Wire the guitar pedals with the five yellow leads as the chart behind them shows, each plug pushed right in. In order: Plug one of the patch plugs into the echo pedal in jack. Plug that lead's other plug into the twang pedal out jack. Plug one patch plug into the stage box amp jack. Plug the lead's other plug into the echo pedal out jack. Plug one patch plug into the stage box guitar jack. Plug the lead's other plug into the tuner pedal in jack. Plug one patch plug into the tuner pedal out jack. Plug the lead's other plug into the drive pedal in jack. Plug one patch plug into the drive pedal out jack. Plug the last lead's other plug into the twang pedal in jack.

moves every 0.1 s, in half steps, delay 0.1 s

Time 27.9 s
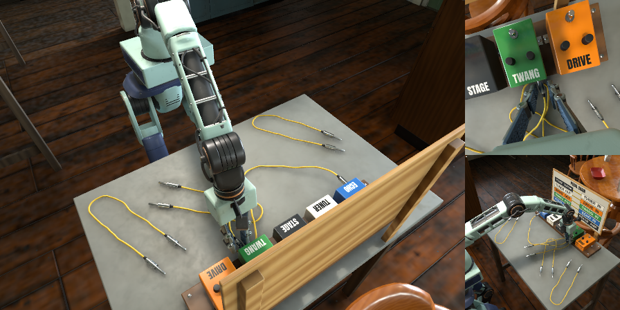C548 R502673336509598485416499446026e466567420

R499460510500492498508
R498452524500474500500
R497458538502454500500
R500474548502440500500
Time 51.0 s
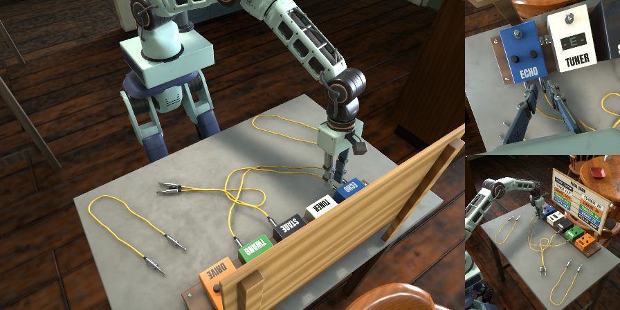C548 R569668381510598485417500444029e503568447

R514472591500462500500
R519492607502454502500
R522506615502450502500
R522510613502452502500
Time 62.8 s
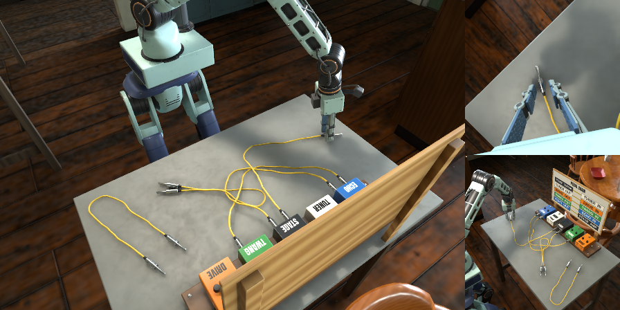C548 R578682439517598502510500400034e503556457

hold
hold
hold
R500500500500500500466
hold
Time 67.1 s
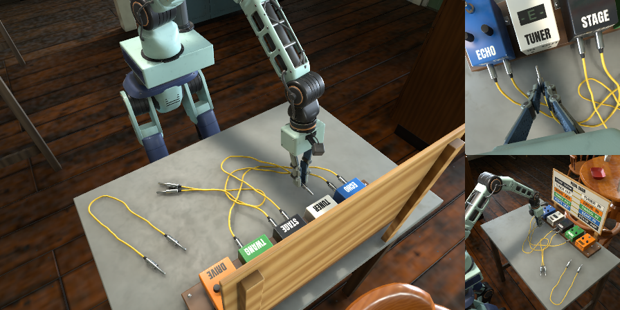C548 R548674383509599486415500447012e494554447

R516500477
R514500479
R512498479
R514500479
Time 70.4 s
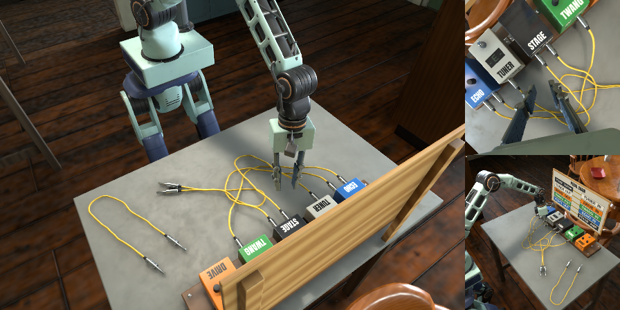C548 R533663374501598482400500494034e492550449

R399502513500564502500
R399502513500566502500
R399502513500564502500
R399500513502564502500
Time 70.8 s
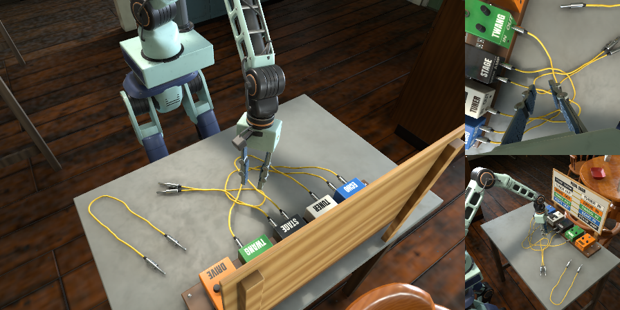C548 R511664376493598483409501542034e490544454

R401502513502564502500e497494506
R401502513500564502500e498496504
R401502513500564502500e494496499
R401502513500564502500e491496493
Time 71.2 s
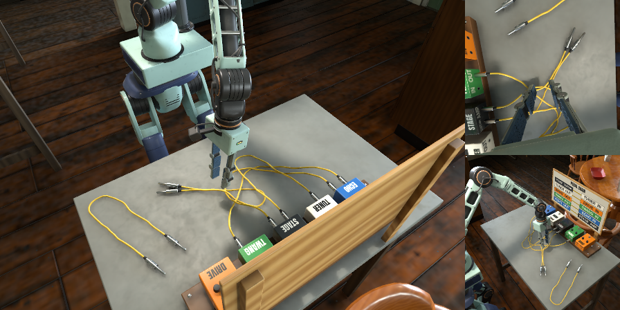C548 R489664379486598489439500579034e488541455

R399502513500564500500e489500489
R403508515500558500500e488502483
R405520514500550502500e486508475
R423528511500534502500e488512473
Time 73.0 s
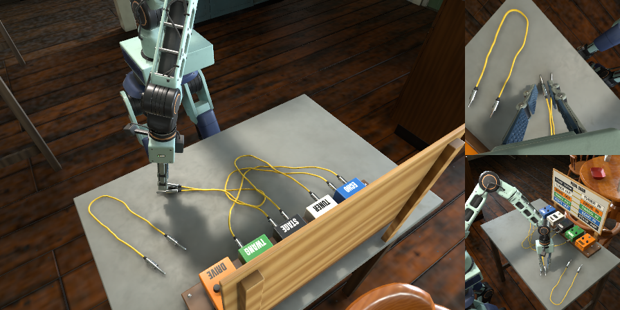C548 R449671382483598498492500600028e480543445

R465522495
R482532498
R494536499
R500536500
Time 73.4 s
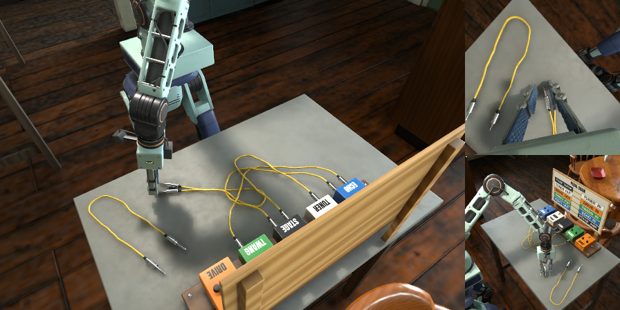C548 R442677381483599499492500600028e476545440

R502532502
R500518500
R500506500500500500530
hold
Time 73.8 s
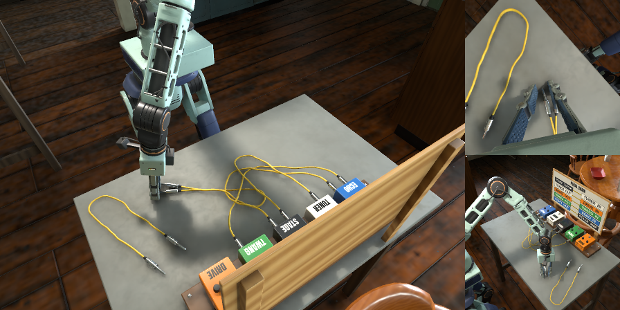C548 R442682381483598499492500600028e476549437

hold
hold
hold
hold
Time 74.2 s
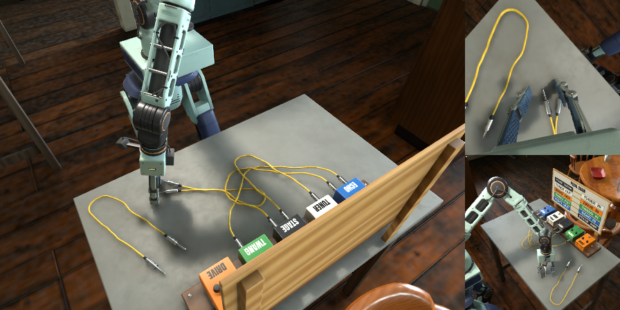C548 R443682381483598499492500600058e476549437

R502500500500500500468
R510500501
R520500502
R524500502
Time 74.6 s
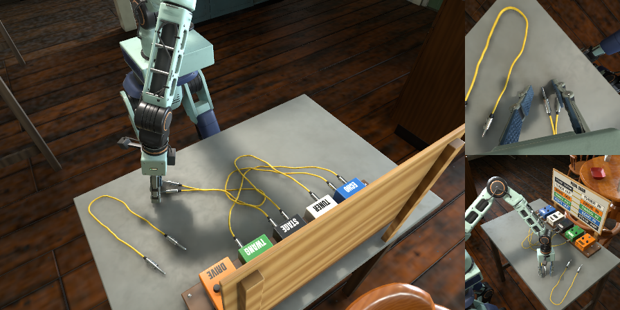C548 R445682381483598499492500600036e478549438

R526500502
R526500502
R526500502
R526502502
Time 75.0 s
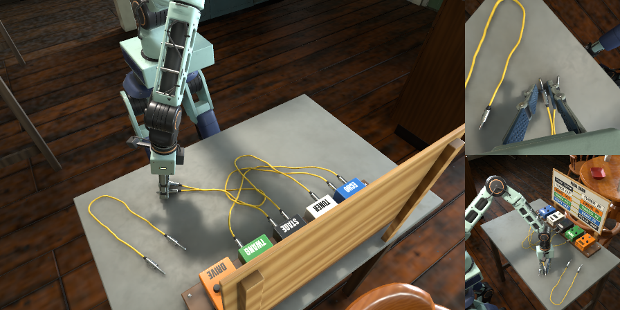C548 R450682381483598499492500600026e480549439

R526502502
R526500502
R522500502
R512500501
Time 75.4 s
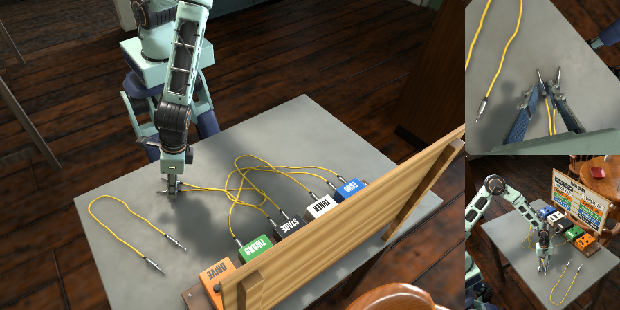C548 R455682382483598499492500600026e483550441

hold
hold
R500500500500500500474
hold
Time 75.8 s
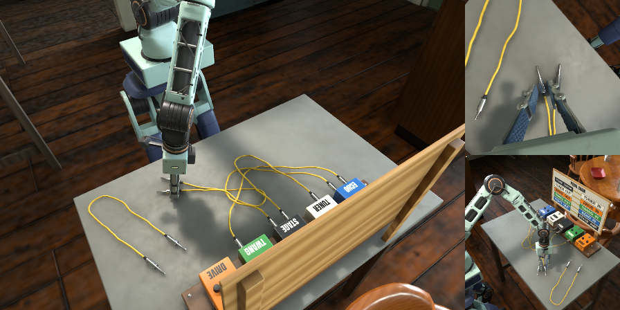C548 R456682382483598499492500600024e484550441

hold
hold
hold
hold
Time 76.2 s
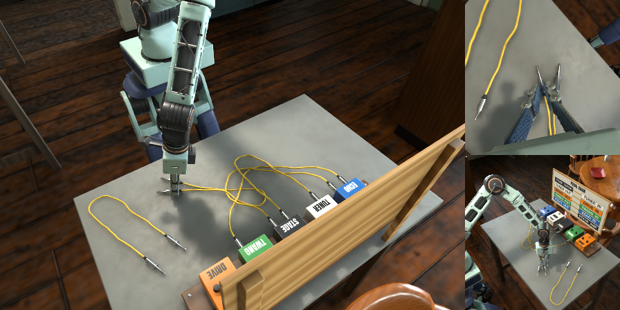C548 R456683382482598499492500600012e484550441

hold
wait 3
R500478500
R502454500500498500500
R516434505500486500500
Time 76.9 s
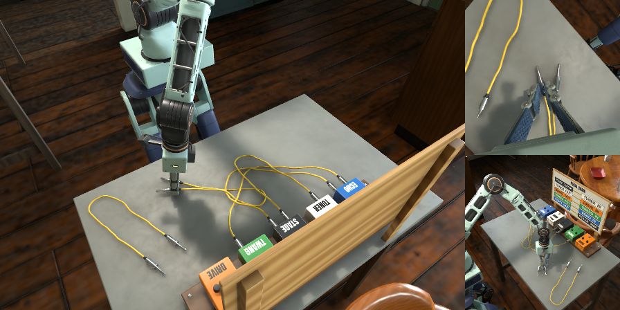C548 R456679382483598498492500600012e484549442

R535428509500470500500
R554442515500454502500
R568466520502442502500
R576484521502434500500
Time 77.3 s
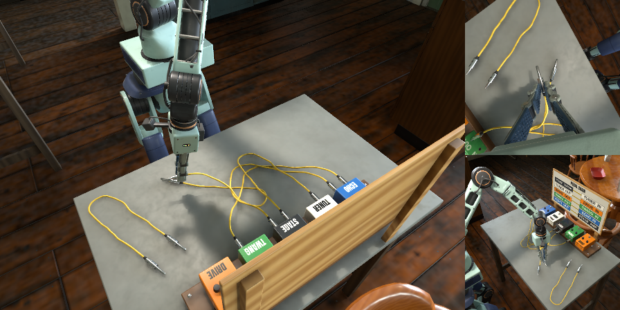C548 R465666385483598493466500594012e482539452

R578492521502432500500
R578496517502434498500
R579498513502434498500
R581502507500434498500
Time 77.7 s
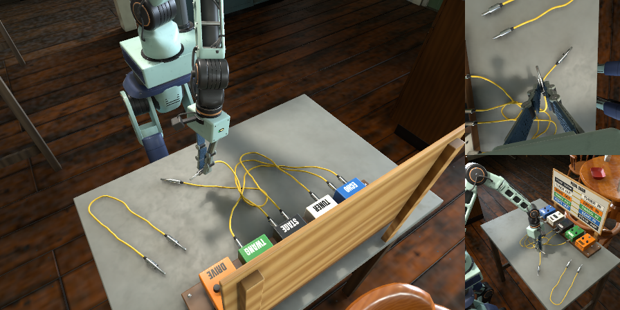C548 R482664389488598487425499566012e482534459

R582504501500434498500
R584506495500434498500
R584508491502434498500
R585510489502434498500
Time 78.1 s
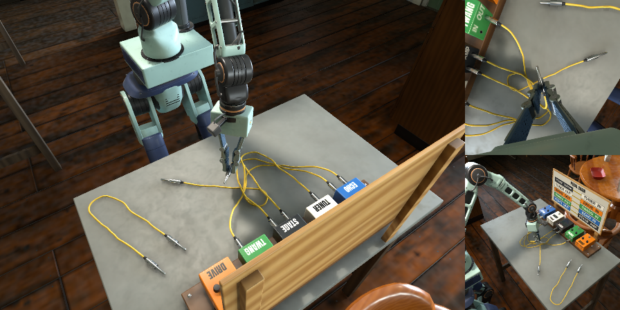C548 R500665389496598483402500522012e482534459

R587510484500434498500
R587510484500434498500
R587512484500436498500
R587518482500444498500
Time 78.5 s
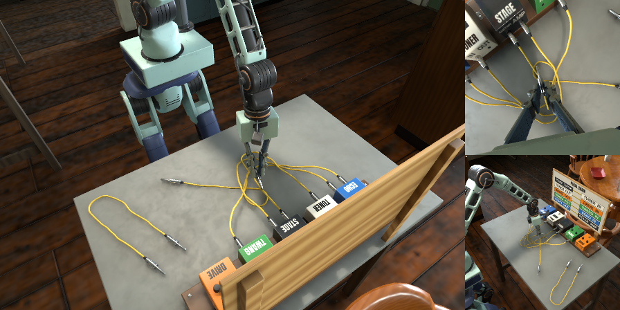C548 R519667386504599484404499472012e482538453

R583524483500456498500
R567526486500474498500
R545522488498490498500
R524512494
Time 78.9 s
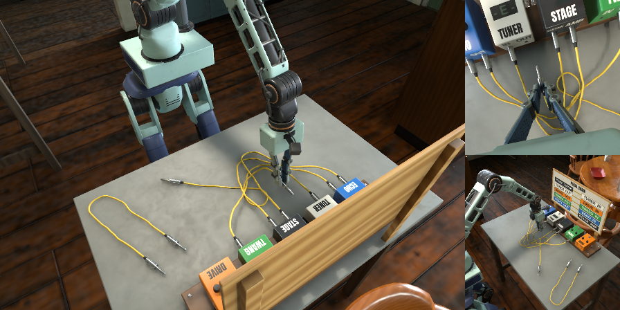C548 R536673382509599486416500446012e488548446

R508504497
hold
hold
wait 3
R509500485
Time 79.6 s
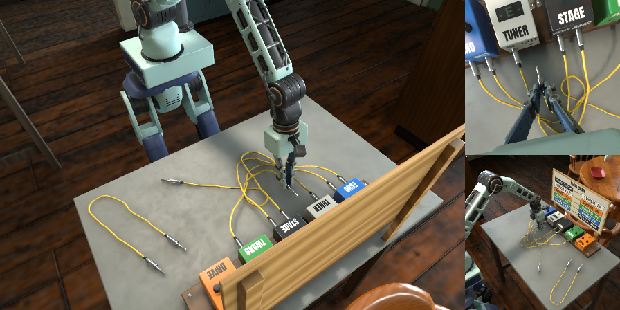C548 R537673382509598485415500447012e488549446

R516500473498500498500
R517502468
R517502468498500498500
R516500473498500498500
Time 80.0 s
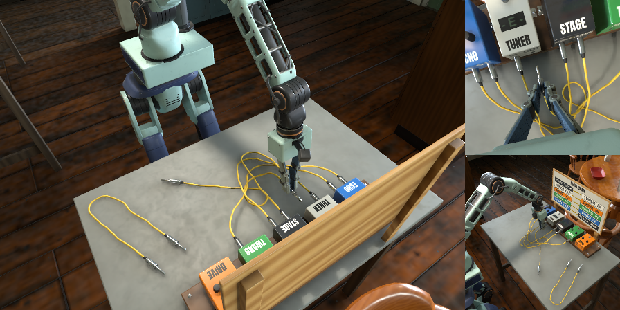C548 R539674378510598484416500446012e489552444

R512500479
R512498479
R512500479
R514502477
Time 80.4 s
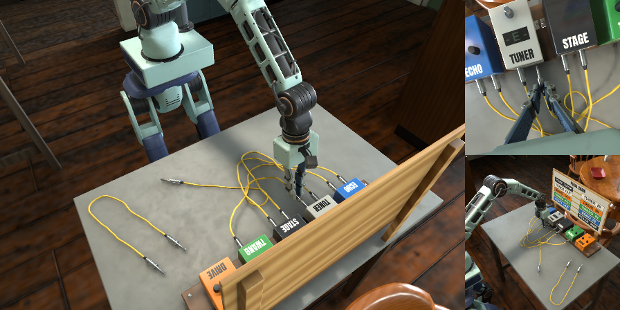C548 R543673372510598484416500446012e490557441

R516500475
R516500475
R519500468
R519500468
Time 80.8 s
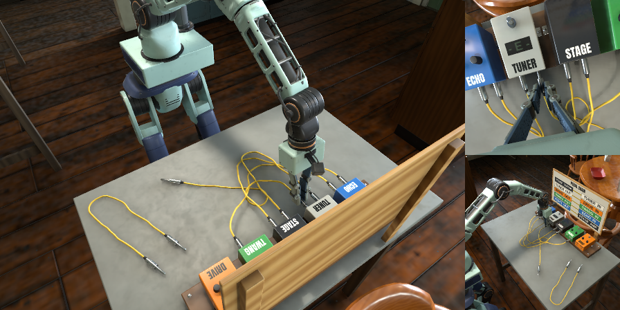C548 R545674368510598485416500446012e492561439

R521500464
R519498468
hold
R505496490
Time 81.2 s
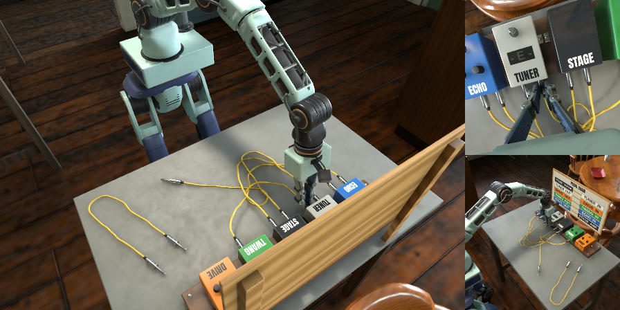C548 R547674365509599486416500446012e493566436

R502496496
R500496498
R500496500
R498496500
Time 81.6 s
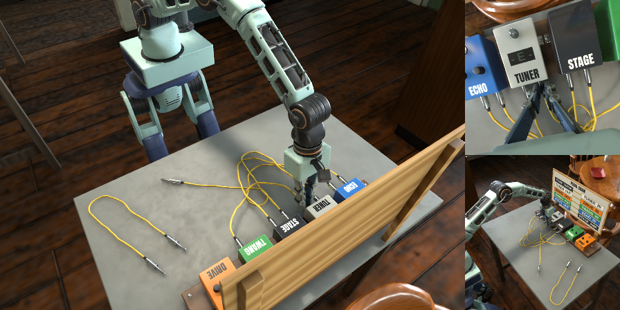C548 R547674365510598485416500446012e492565437

hold
hold
R498496500498500500514
hold
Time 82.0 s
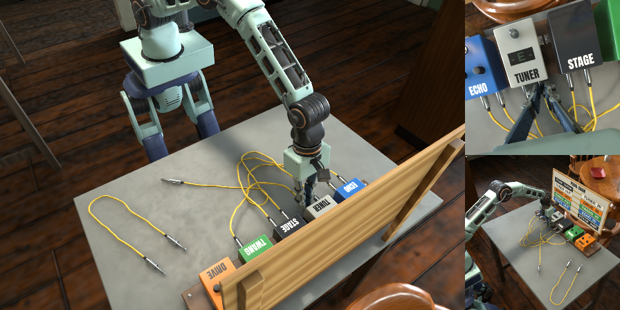C548 R547674365510598484416500446012e492565437

hold
hold
R500490502
R496470504500502500500
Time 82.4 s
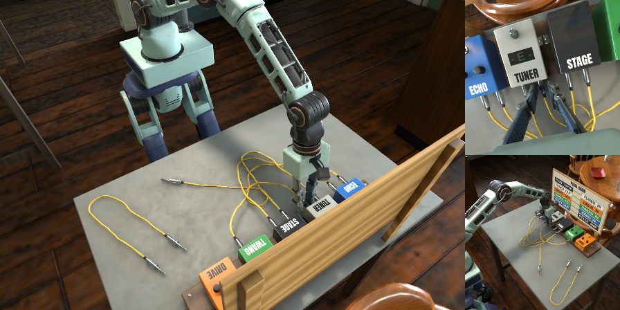C548 R547673365510598483416500446026e492563438

R481456510500514500508
R457454518500532500500
R438464524500546500500
R426482523502558500500
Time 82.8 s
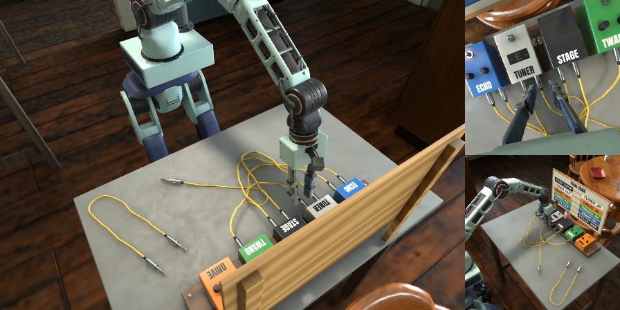C548 R541664367508598482408500461034e490553444

R422498523502564502500
R420502521502564502500
R422500523500564502500
R420500521500564502500
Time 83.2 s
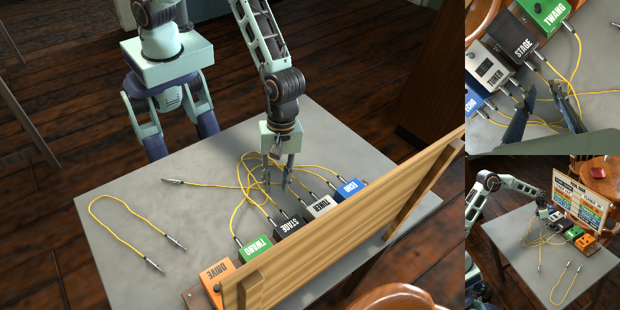C548 R526663372500598481400501501034e489547449

R422502523502564502500
R420502523502564502500
R420502523500562502500
R422502525500564502500
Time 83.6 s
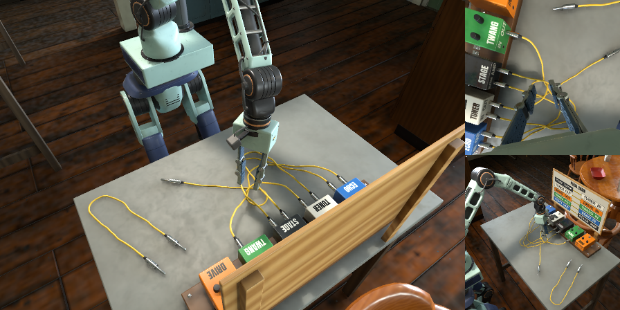C548 R508664376492598484412500547034e489543454

R422500523500564502500
R422500523502564500500
R420502523502564500500
R420502523500564502500
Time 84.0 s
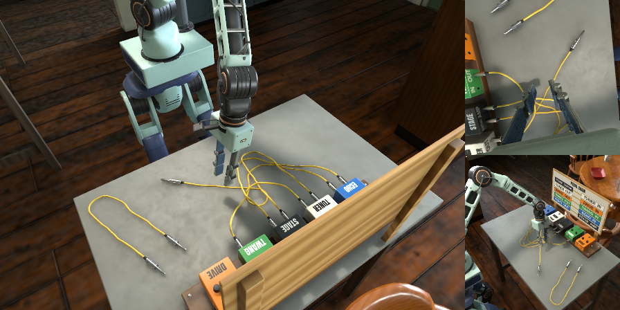C548 R491664381485598490444500583034e488541456

R422502523500562502500
R422502525500564500500
R420510523500560500500
R420520523500552500500
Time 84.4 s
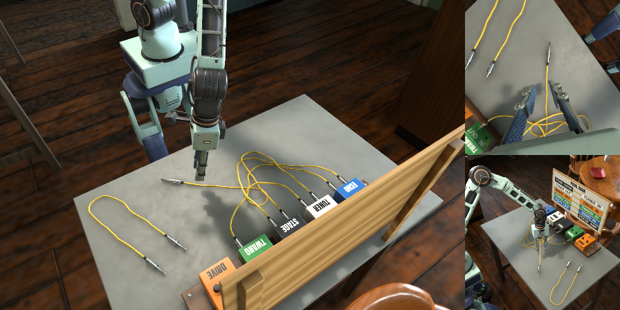C548 R474665386483598498489500599034e487540455

R431526520500536502500
R451528516502518502500
R471522511
R488512503500502500500
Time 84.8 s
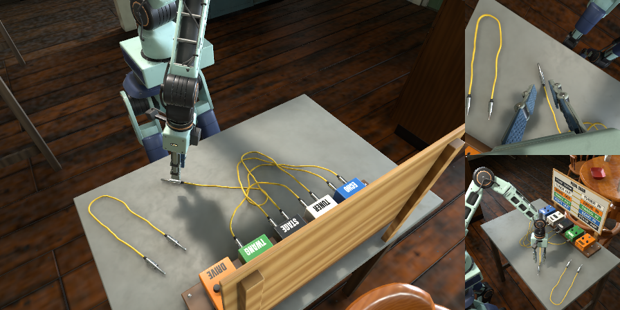C548 R459670391483598504518499598034e484541450

hold
hold
hold
hold
hold
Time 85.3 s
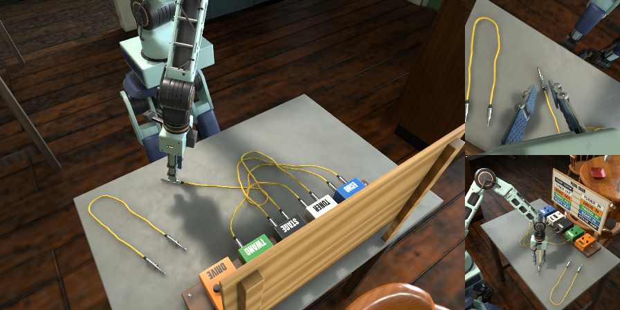C548 R458671391483598503519500598034e484542450

hold
R500516500500498500500
R500534498
R500540498
R500536498
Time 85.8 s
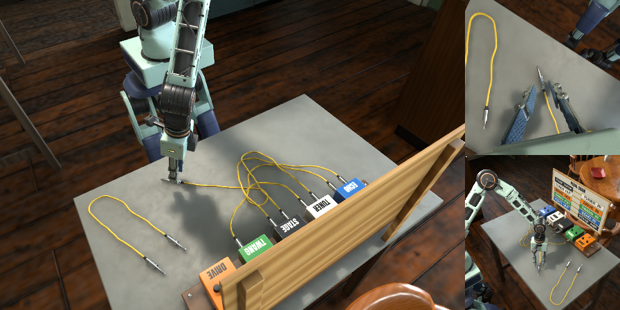C548 R458677390483598503518500598034e485545447

R500532500
R500528500
R500516500
hold
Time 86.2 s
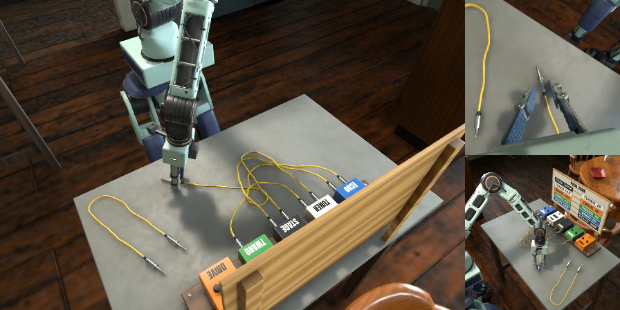C548 R458683390483598504518500598034e486548445

R500500500
hold
R500500500500500500466
hold
hold
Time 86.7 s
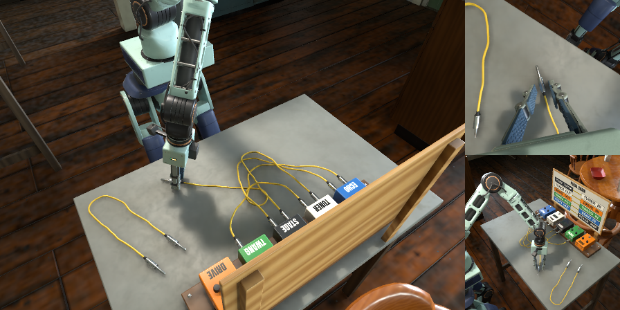C548 R458683390483598503518500598022e486548444

hold
hold
hold
hold
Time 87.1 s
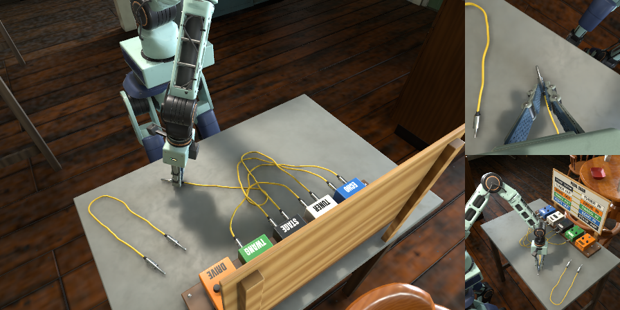C548 R458683390483598503518500598012e486548444

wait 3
R500478500
R500454498500496500500
R502434496500484500500
R501428490500468500500
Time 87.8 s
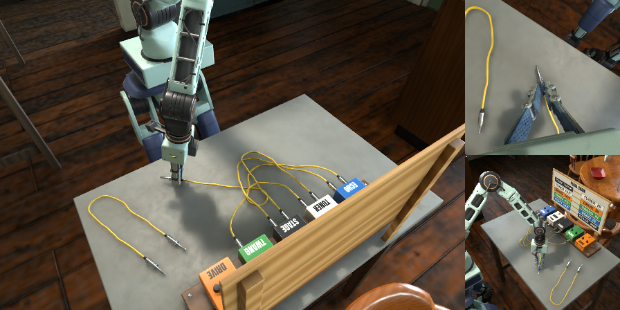C548 R458678390483598503517500599012e485545447

R503444486502452500500
R504468482502440500500
R504486480500434500500
R504492480500434500500
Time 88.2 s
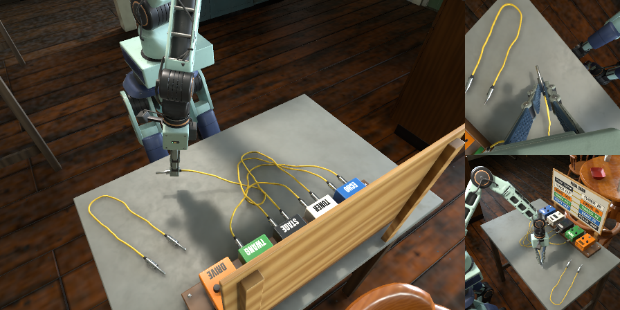C548 R459666387483599497483500598012e479537453

R504494480500434500500
R506496479500436500500
R510498475500434498500
R512500471500434498500
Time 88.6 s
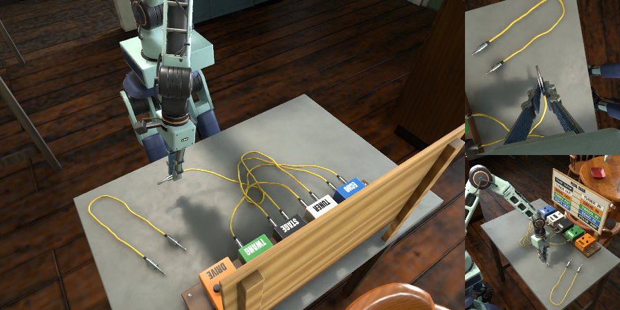C548 R460664382487598488433500574012e471533451

R515502465500434500500
R520502458500436500500
R524506454500436498500
R526508450500434498500
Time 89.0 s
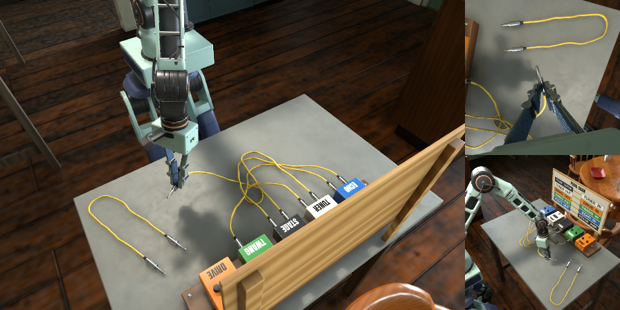C548 R464665374493598484406499534012e464534446

R528510447500434498500
R531510443500434498500
R531510443500434498500
R531512441498436498500
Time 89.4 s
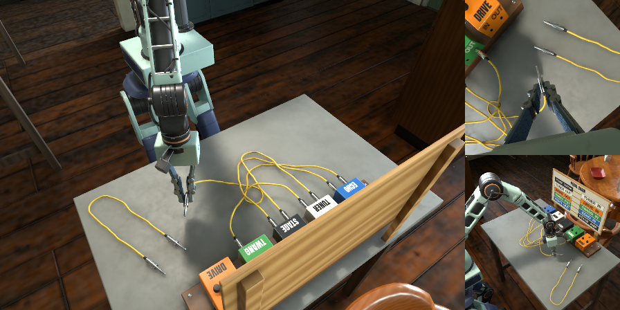C548 R470667362502599483401500485012e456539436

R535516437498442498500
R536522433500454498500
R531526441500472500500
R522524458
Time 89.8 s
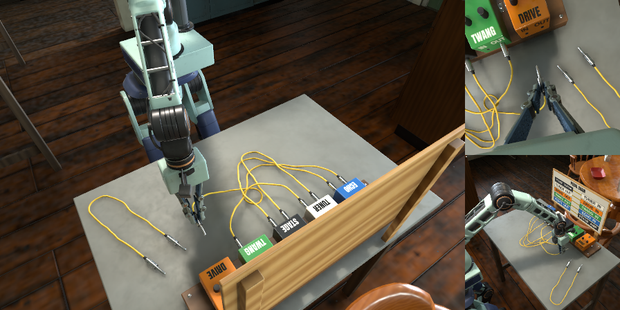C548 R477671349509599486414500448012e453551425

R512512479
hold
hold
hold
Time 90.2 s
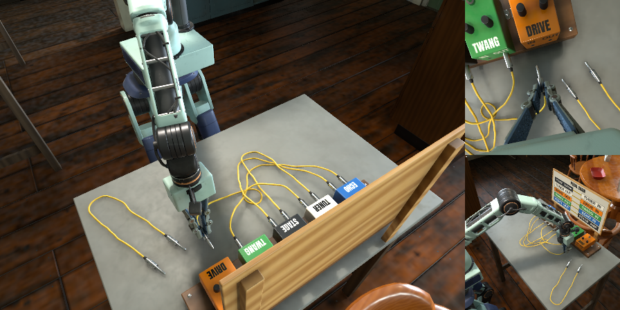C548 R480673344509599485415500447012e454554424

hold
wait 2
R505500486
R512500471498498498500
R515500467
